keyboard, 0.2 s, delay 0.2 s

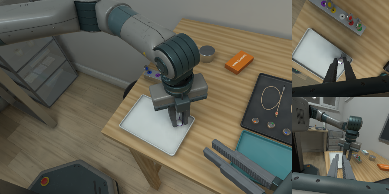R 72 422 158, -63 21 75, 76 0 64, 14. L 14 556 303, 0 100 0, 98 0 20, 21. Camera 572, -12 81 58, 99 15 0

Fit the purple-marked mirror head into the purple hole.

L> r4 x3
